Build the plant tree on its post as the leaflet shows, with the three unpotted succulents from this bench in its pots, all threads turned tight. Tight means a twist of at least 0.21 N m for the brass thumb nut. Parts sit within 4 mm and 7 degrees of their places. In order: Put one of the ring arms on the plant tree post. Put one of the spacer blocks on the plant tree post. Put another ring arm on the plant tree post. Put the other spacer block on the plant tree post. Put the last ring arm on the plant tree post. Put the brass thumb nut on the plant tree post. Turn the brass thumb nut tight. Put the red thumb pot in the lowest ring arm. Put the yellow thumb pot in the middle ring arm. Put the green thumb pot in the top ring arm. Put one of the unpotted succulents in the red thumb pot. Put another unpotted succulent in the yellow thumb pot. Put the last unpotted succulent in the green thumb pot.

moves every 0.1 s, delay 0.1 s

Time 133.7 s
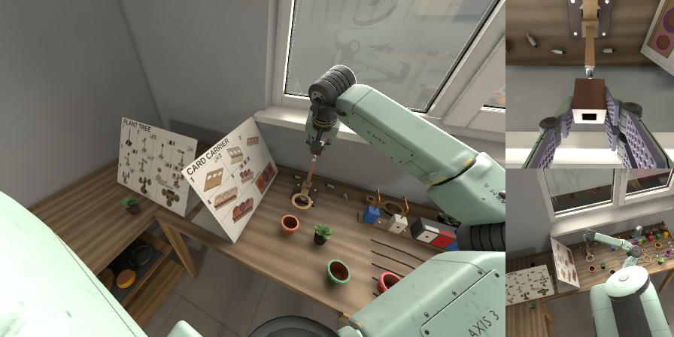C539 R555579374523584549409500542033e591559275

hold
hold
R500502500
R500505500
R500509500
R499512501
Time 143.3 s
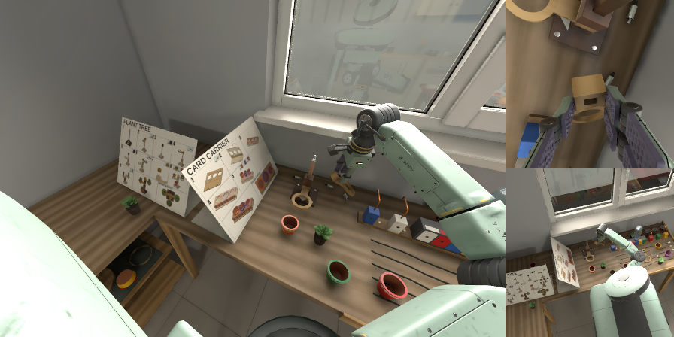C539 R579605367500597526508474596034e597575267

R469473481500487511500
R482478468500495497500
R492481456500501485500
R499484450500504478500e503460456
R501484447499506475500e498452455
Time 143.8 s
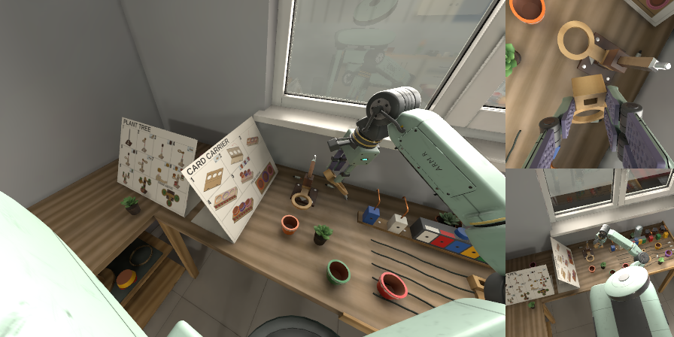C540 R568592351498596527495473596034e598572260

R501485447498507475500
R501486448498506475500
R503488450498507475500
R506493454497510478500
R513507467496514483500
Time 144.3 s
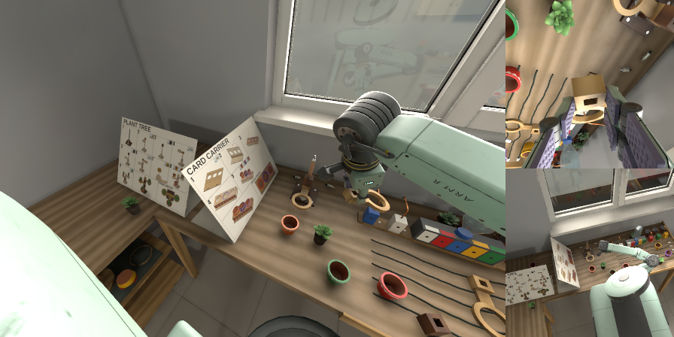C539 R570585324544587523496476597034e596551239

R520522481497519489500
R526536493497523493500
R528542500498524496500
R529544502499525498500e506513525
R529545502499525498500
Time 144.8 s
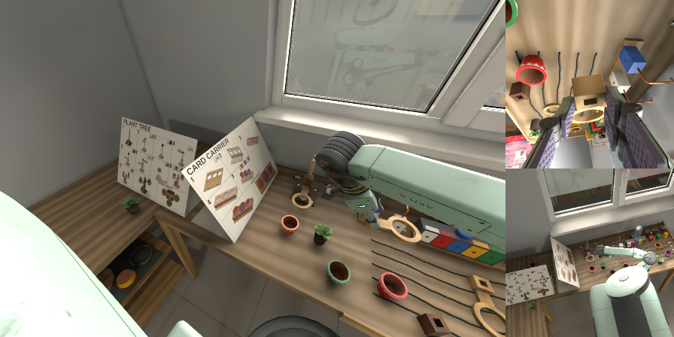C540 R582601317562579497529480594034e593544242

R530547502498525498500
R529546502498524497500e501509527
R526543502499522498500e500509524
R522539502500519498500
R514532502500512499500
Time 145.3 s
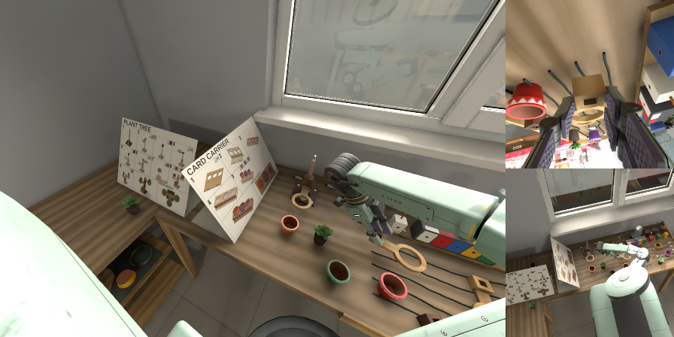C540 R598627318556576466568481571034e595554258

R507525501500505500500e500507510
R502518501e498498507
R500511500e497496506
R500507500500500500500
R500504500
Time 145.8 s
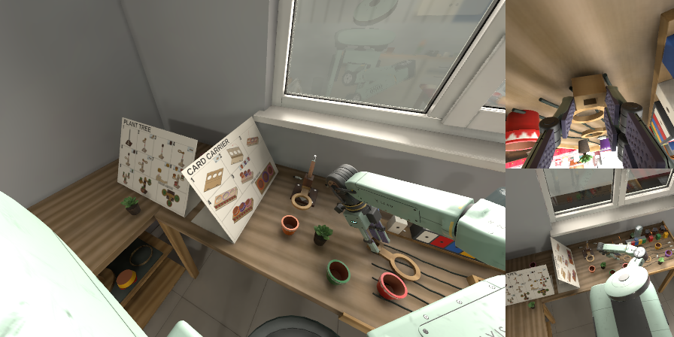C539 R600635318555575464571481568034e595556261

R500502500
hold
hold
R500500500500500500521
hold
hold
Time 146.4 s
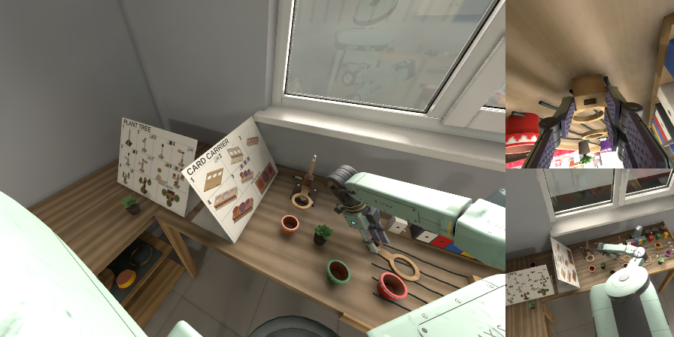C539 R600636318555575463571481568037e595556262

hold
hold
hold
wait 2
R499498501
R497495502
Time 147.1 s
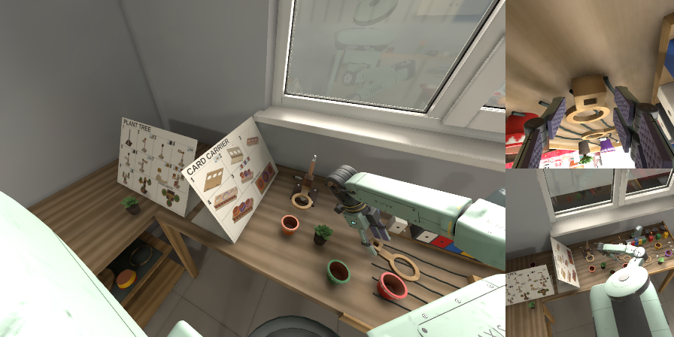C539 R600636318555575463571481568055e595556262

R493489505
R491484506501500501500
R491482507502500503500
R493483505504500505500
R498485502508500511500
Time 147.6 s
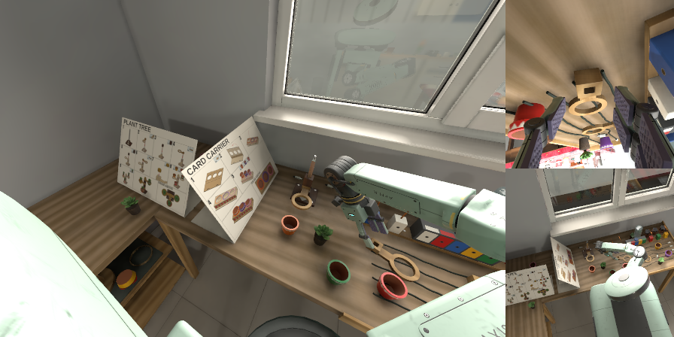C539 R596629321553578465572482567055e593553262

R503489498512500517500
R508493495515499522500
R511495494517497525500
R512496494516496525500
R510497494513496522500
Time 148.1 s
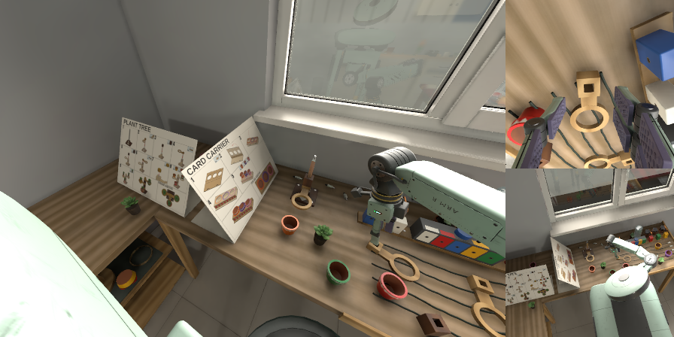C539 R599624319521597488575492566055e597555240

R507498496509497516500
R504499497506498509500
R502499499503499505500
hold
hold
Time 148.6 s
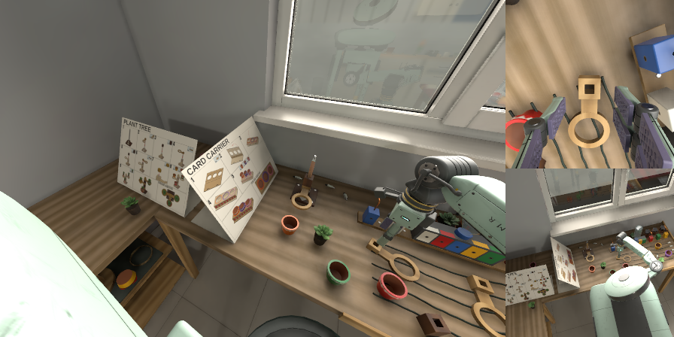C539 R601623318500600501572500569055e599564227

hold
R499507500
R499514500
R499523501
R499529501
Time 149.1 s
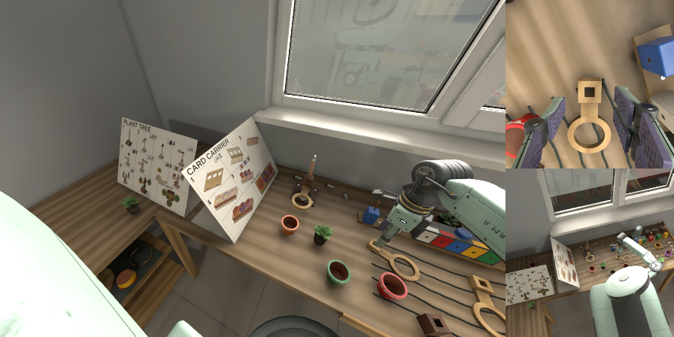C539 R601627318500600500573500569055e599566227

R499528501
R499523500
R500515500
R500509500
hold
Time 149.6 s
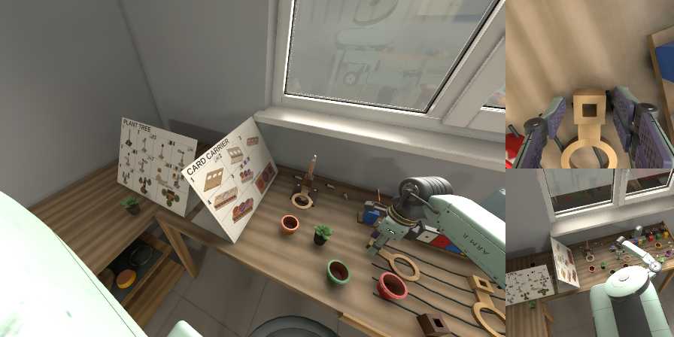C539 R601639318500600500572500569055e600572228

hold
hold
R500500500500500500469
hold
hold
hold
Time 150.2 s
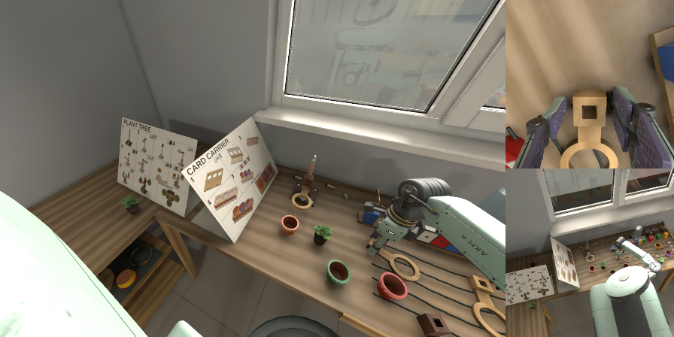C539 R601639318500600500572500569049e600572228

hold
hold
hold
hold
hold
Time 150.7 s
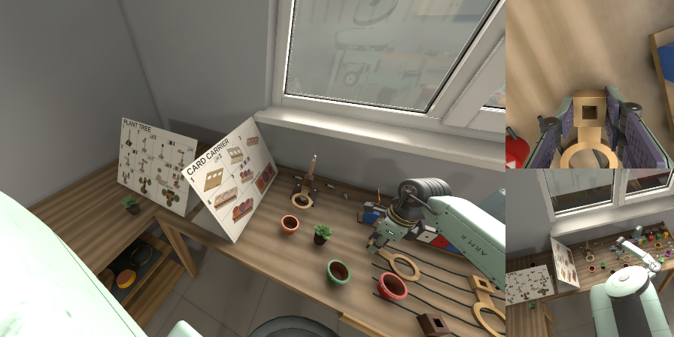C539 R601639318500600500572500569033e600572228

hold
R500496500
R500491500500501500500
R498483502500504500500
R495475506500509500500
R491466512499517500500
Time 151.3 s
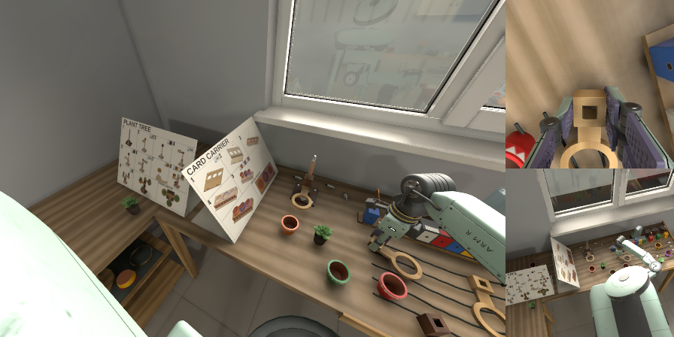C539 R600634319500600501575500566033e600570228

R488461517499524500500e498479518
R484458522500530500500e497476523
R481456526500535500500e495473526
R480456527500537500500e492469528
R480456526500538500500
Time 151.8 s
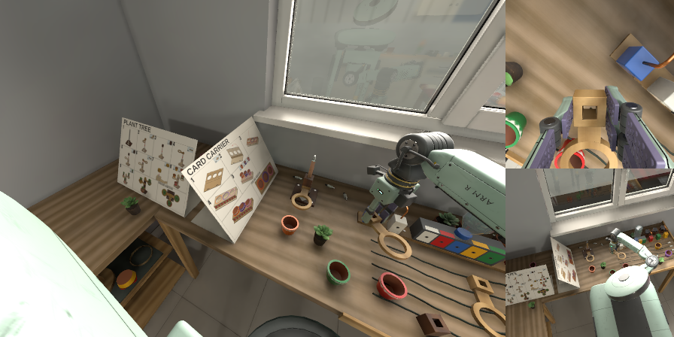C539 R592613329500600500598500520033e598558238

R480455526500538500500
R481457526500537500500e491483530
R481460527500537500500e491487531
R480463528500537500500e489488532
R478467529500537500500e487489534
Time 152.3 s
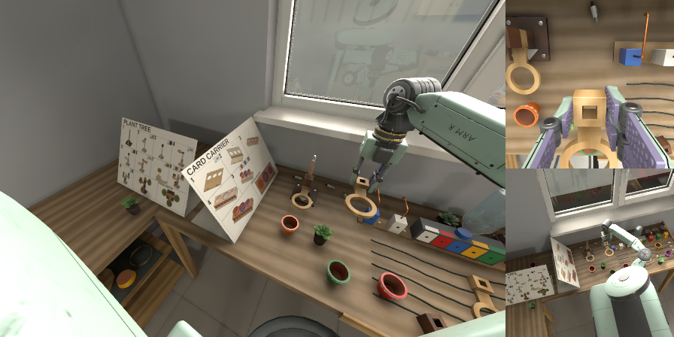C540 R581590344500600500588500452033e592545253

R477474529500537500500e486489533
R478481529500537500500e487494533
R477486530500537499500e485495534
R478495529500537499500e485496530
R479501527500537500500e489504527
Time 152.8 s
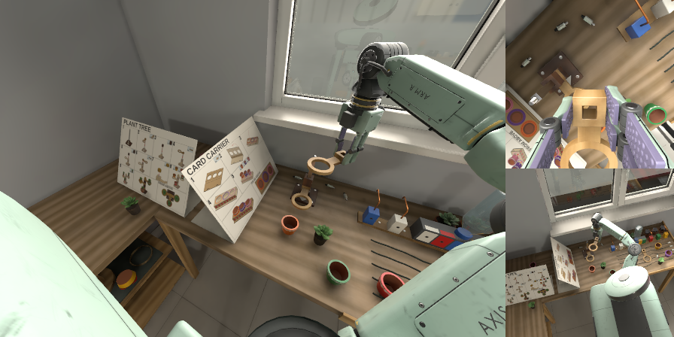C539 R569578359500600499537499407033e584540272

R480506526501538500500e490506526
R481510526501537500500
R483510523500533500500
R485508519500528500500
R490506514501520500500
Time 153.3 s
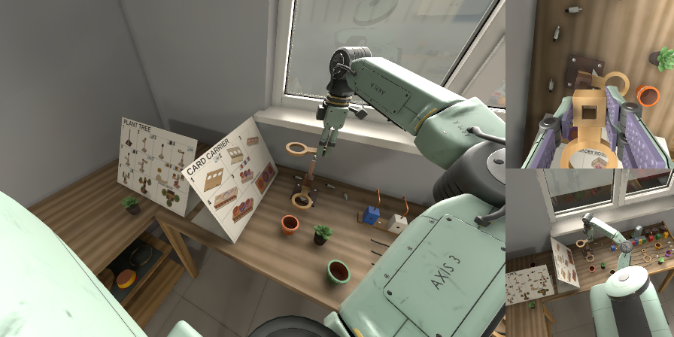C540 R559582372500600499473499404033e577541285

R494504508501513500500
R497501504
R499500501500502500500
hold
hold
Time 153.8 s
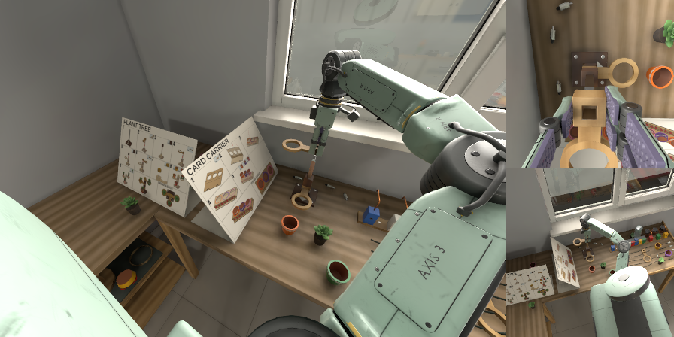C539 R556583375500600500457500410033e574541289

R500502500
R501505500
R501508499
R501511499
R501513499
R501513500
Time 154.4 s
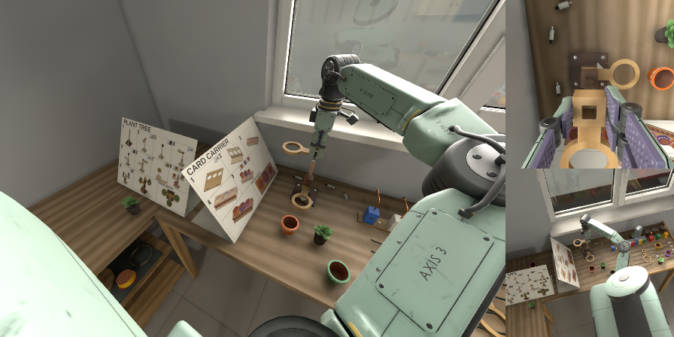C539 R556586375500600500457500410033e576542288

R500513500
R500516500
R500521500
R501527500
R500531500
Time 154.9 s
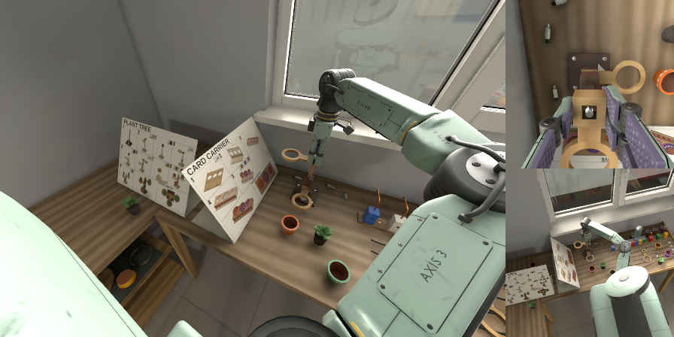C539 R557595375500600500457500410033e578545288

R500532500
R500529500
R501523499
R501514499
R501507500
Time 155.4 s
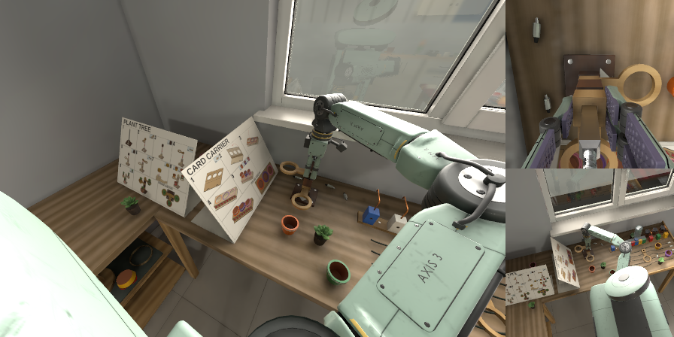C540 R557610375500600500457500410033e581551288

hold
hold
R500501500500500500517
hold
hold
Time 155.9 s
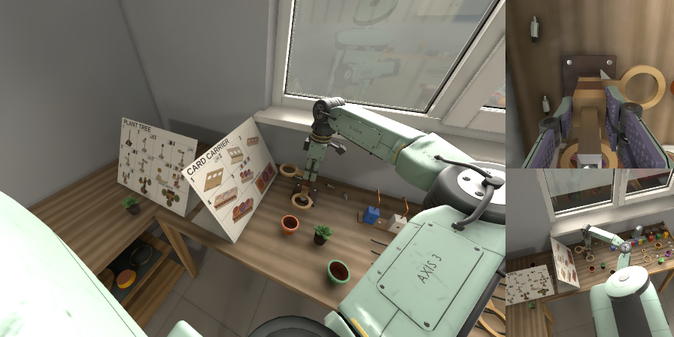C539 R557612375500600500457500409036e581552288

hold
hold
hold
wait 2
R500495500
R500489500
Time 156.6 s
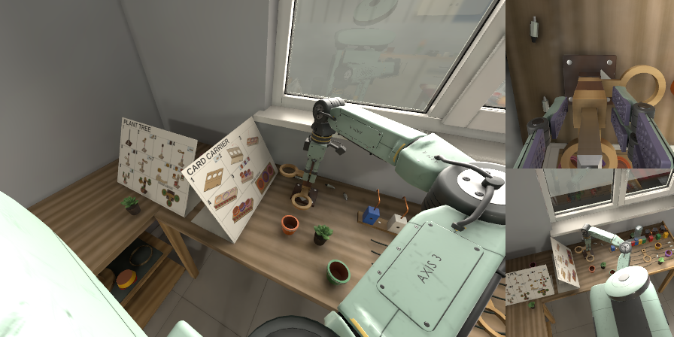C539 R557612375500600500457500410050e581552288

R500479500
R500471500
R500462500
R501459499500499500500
R504456498500497500500
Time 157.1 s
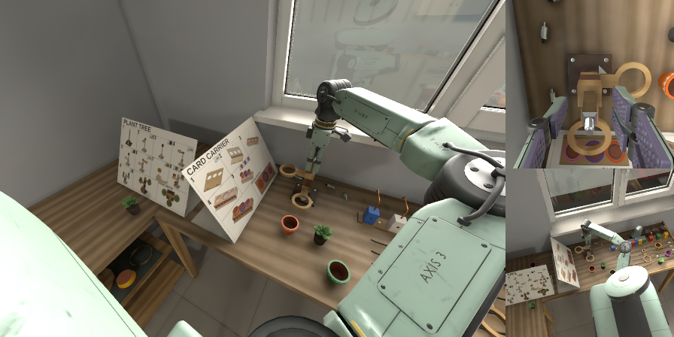C540 R557597375500600500458500409050e579547288

R508458497500494501504
R514461493501489502500
R521468487501486502500
R525478478501486502500
R525490471500488503500e517503473
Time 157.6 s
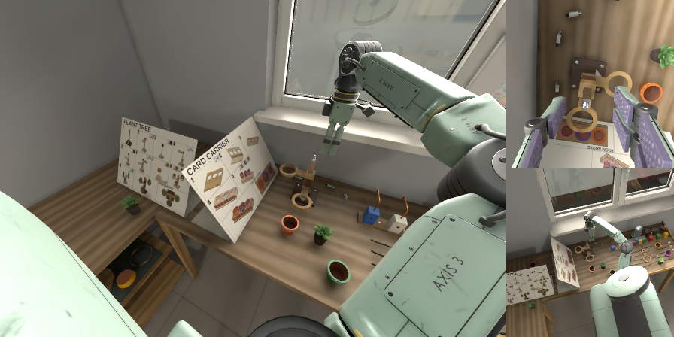C539 R564577371497600501474500403054e577540285

R524502463500492502500e522507464
R523511457500496502500
R522515454500498502500
R521516454500499502500
R521516455499499502500
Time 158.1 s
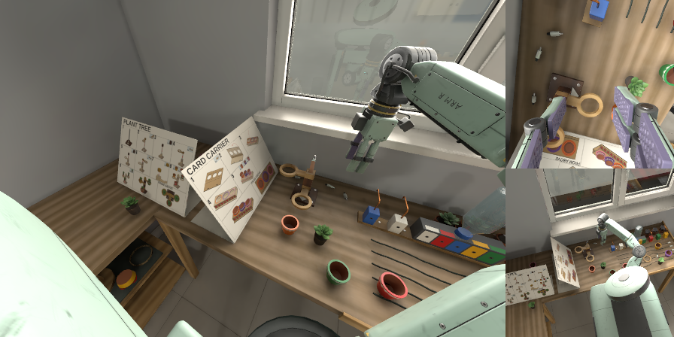C539 R577580349493600502485501401054e588542264

R521517454499499503500
R520517454
R520518454499499502500
R520520454499498501500
R519522455
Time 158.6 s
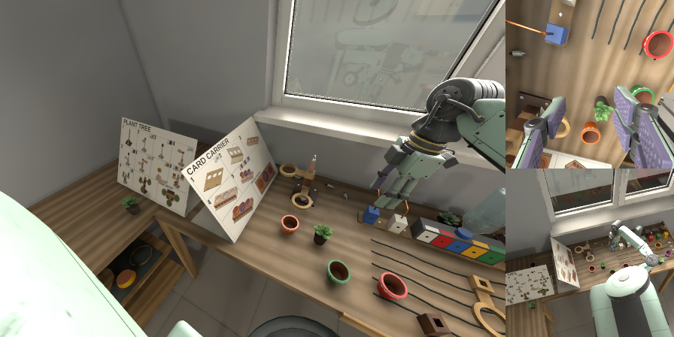C539 R588589325490599502487500401054e595548238

R517525455499499499500e500518456
R516526456499499497500e498520458
R515526456499498497500e494518458
R515526457499498498500
R516527456499499498500
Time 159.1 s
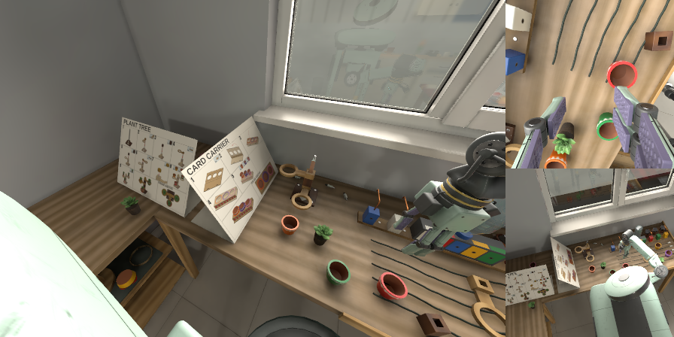C540 R597603301494600501490501401054e594558214

R516527457499499497500
R516527456499499497500
R515526456499499497500
R514524460499499498500
R511520468500499498500
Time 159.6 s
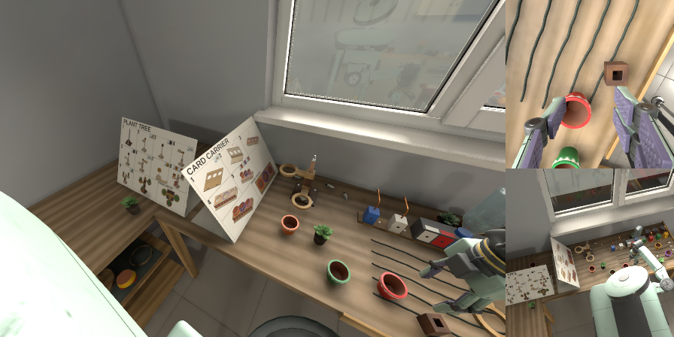C539 R606617278498600500492500400054e586567192

R508515477
R505509485
R503504493
hold
hold
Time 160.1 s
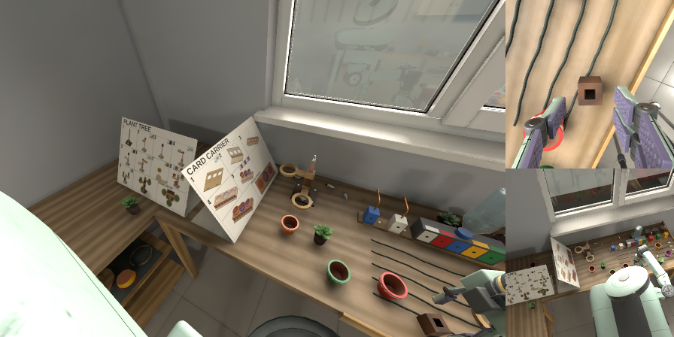C539 R609623269500600501492501400054e580572183

R500505500499499499500
R500511500
R499519500500499500500
R499524500
R500524500
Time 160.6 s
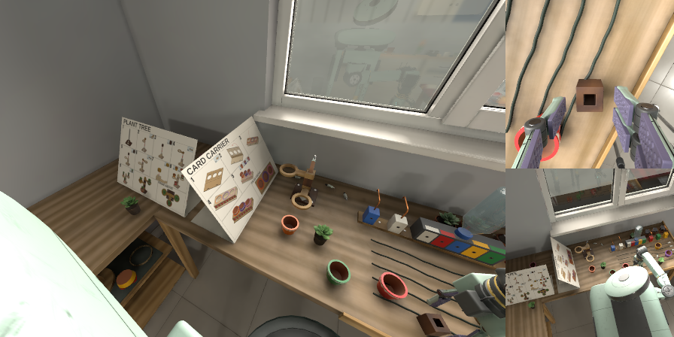C539 R609629269500600500494500400054e581573183

R500520500
R500514500
R500508500
hold
hold
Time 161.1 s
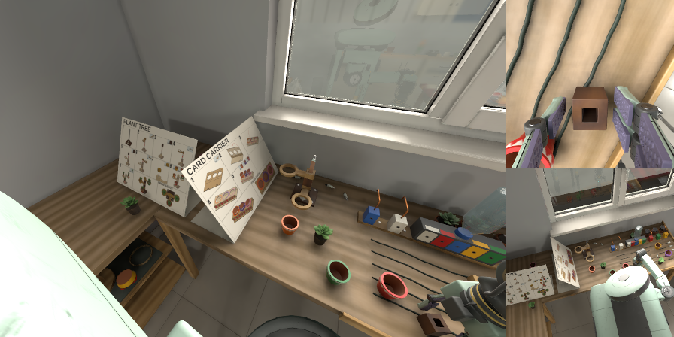C539 R609637269500600500494500400054e581578183

R500500500500500500470
hold
hold
hold
hold
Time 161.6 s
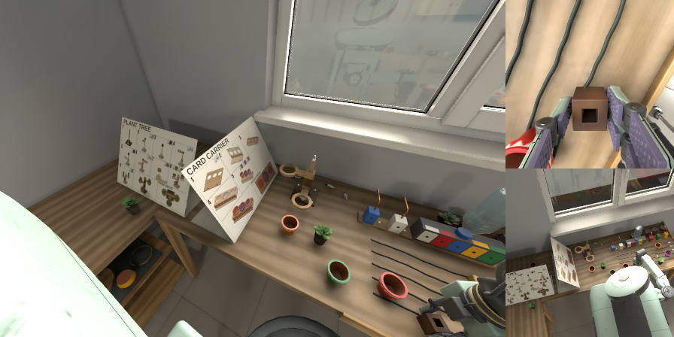C539 R609637269500600500494500400035e581578183

hold
hold
hold
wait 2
R500496500
R500491500
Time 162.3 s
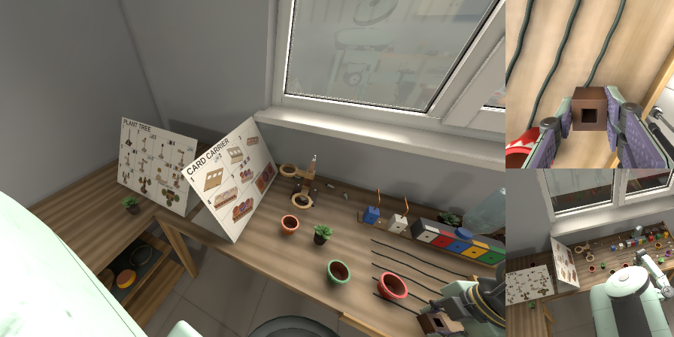C539 R609637269500600500494500400033e581578183

R498484503e502495503
R496477507500501500500
R493471514500503500500
R489466521500505501500
R485463528500506501500
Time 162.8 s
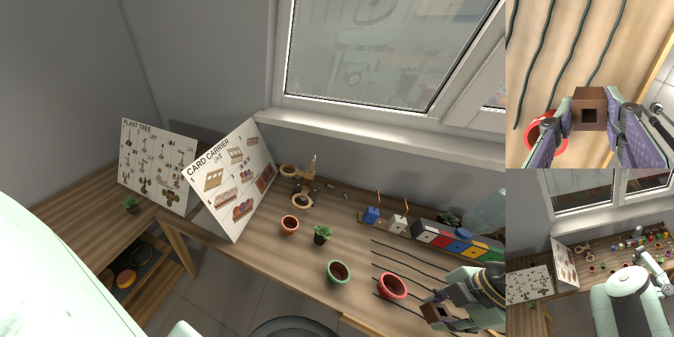C539 R606624274500600500490500401033e583572187

R483462532500506501500
R482462533500506501500
R482463533500507501500
R482465535500507500500
R481469536500505500500
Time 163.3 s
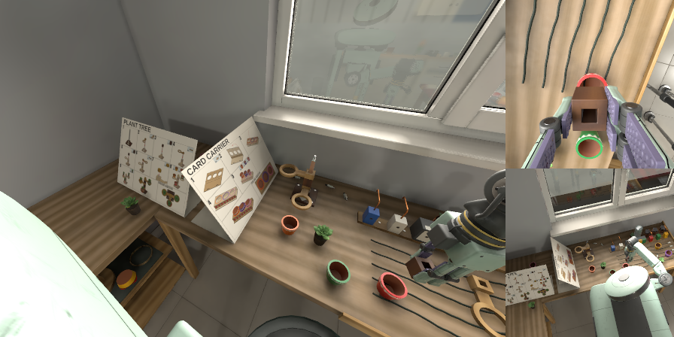C539 R597606290499600500479500402033e589560200

R480473540501504501500
R479477542501503501500
R479480544501503500500e507485544
R479482544
R478483546501502501500
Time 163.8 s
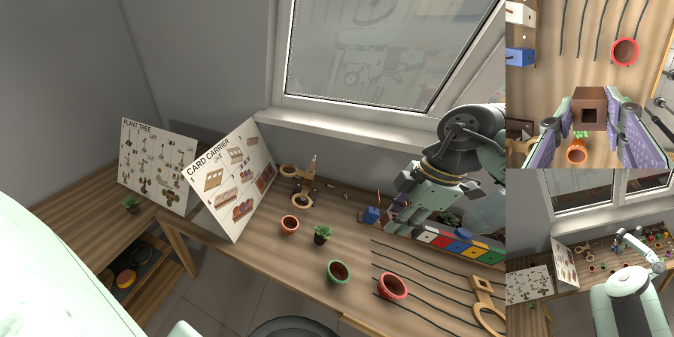C539 R586592312499600500472500404033e593549221

R478483545500502501500
R478482545500502500500e497488548
R478482545501502500500e499500550
R479483545501502500500e497502549
R478484546501502500500e490496549
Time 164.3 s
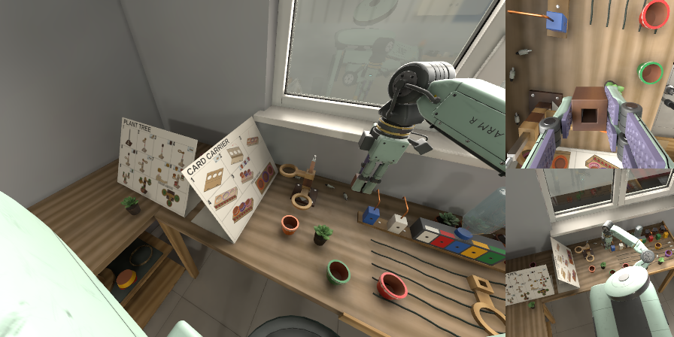C539 R574583336497600500469499405033e592543247

R478486546501502500500
R478489546501503500500
R480495546501504499500
R482502545500505498500
R484507542500505498500
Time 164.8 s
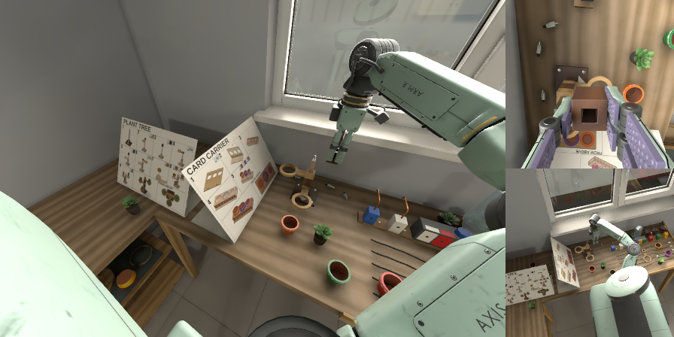C539 R562577360498600500463499407033e584540273

R486510537500505498500
R491509526
R495506516501502499500
R498503507
hold
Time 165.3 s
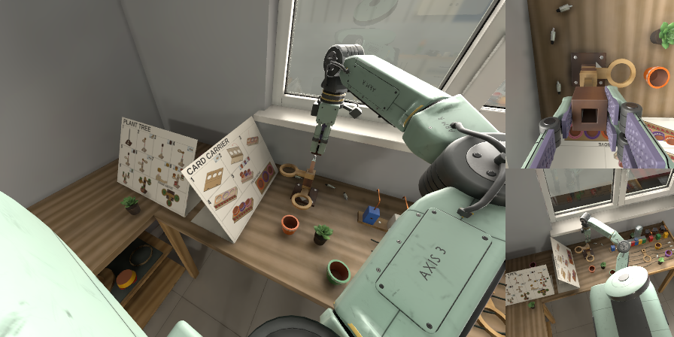C540 R556581375500600500457500410033e575541289

hold
R501501500
hold
R500500500
R500501500
R500503500
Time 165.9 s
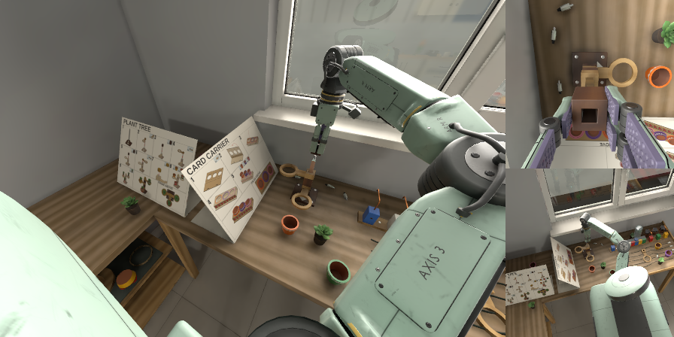C539 R556581375500600500457500410033e575541289

R500507500
R500510500
R501512500
R501513500
R500514500
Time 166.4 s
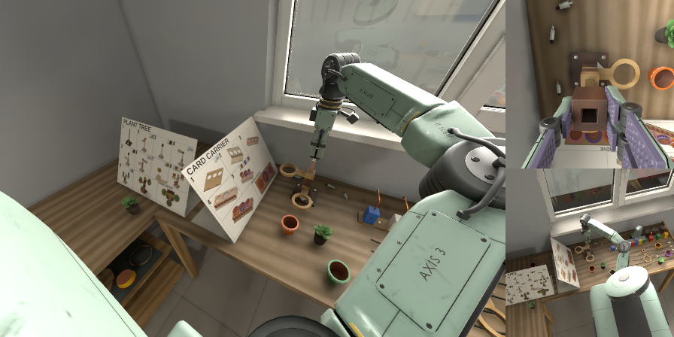C539 R557586375500600500457500410033e576543289

R500516500
R500520500
R500526500
R500529500
R500527499
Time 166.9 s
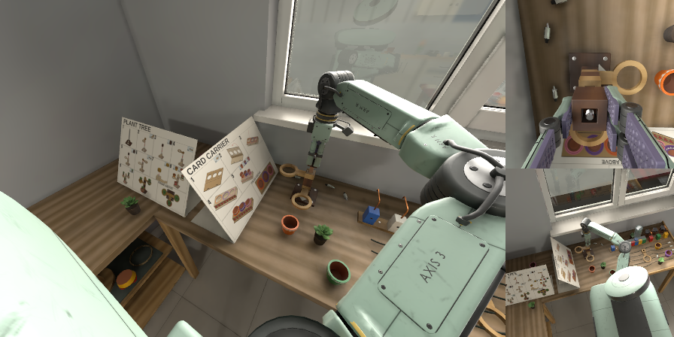C539 R556597375500600500457500410033e578547289

R500519499
R501511500
R501505500
hold
hold
R500501500500500500517
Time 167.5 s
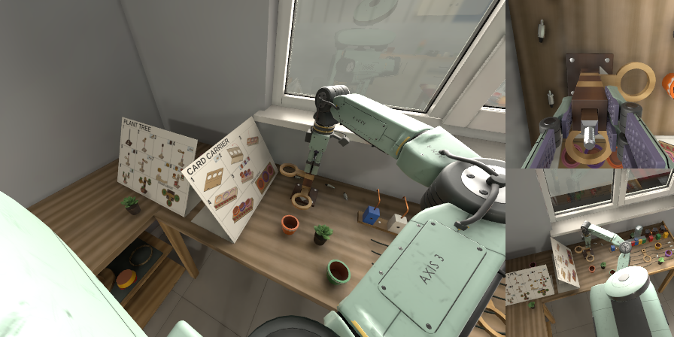C539 R556604376500600500457500410033e580550289

hold
hold
hold
hold
hold
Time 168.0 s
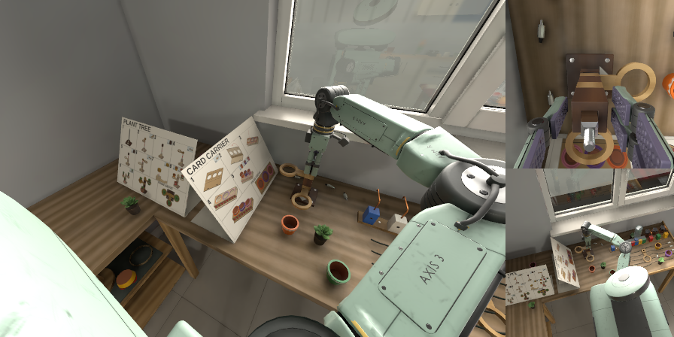C539 R556604375500600500457500410050e580551288

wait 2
R500495500
R500489500
R500479500
R501470500
R505463498500497500500
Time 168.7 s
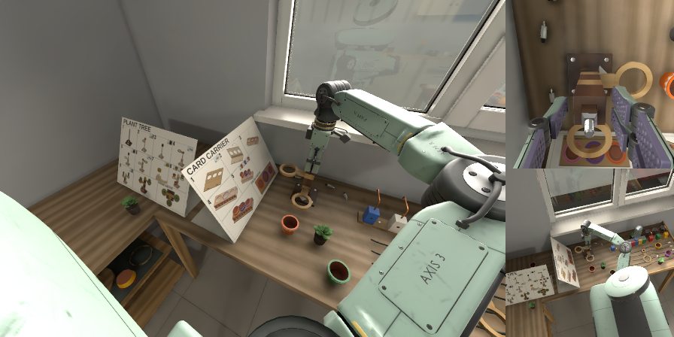C539 R557599375500600500457500410050e579548288

R510462496500493500504
R520465492500486501500
R529470489500480502500
R538476483500476502500
R541483479500475501500e512502483
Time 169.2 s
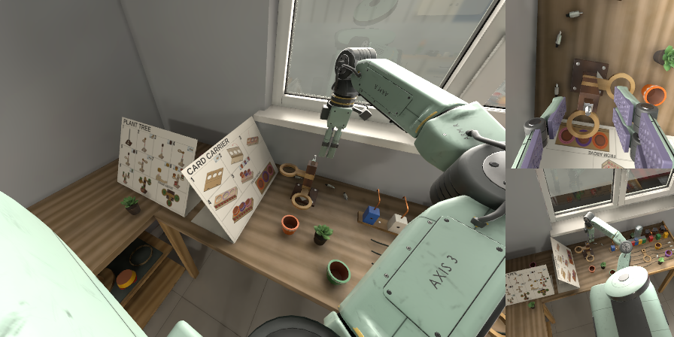C540 R565580372498600501476500403054e578542285

R540492473500479499500e516504476
R537502467500485497500e519504468
R534511461500491495500
R531516458500495494500
R530519457500497493500
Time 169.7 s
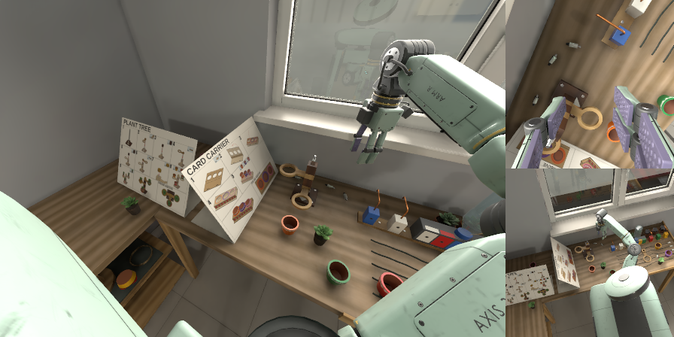C540 R585578357501600501509501400054e587544270

R530519457500497493500
R529519458500497494500
R529519457500497494500
R530519456501498493500
R530519457501498493500
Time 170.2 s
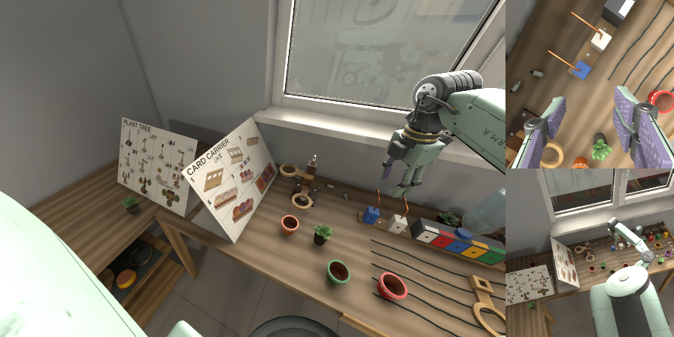C539 R601588334514599502515500401054e594547245

R530519457500497494500e501514454
R529518458500497494500e499516455
R530519458501497494500
R531520458501495494500
R533521462501490495500
